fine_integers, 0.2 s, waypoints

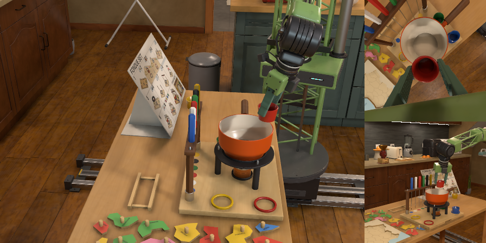R 1036 105 279, -6 -29 -96, -98 20 0, 56. Base. Camera 2196 350 885, -80 -35 -49, -40 92 0
103599,10485,27925,18269,-22434,2707,5610,0,0,0

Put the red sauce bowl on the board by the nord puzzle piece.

107717,12653,24848,18287,-22454,2759,4639,3,-8,1
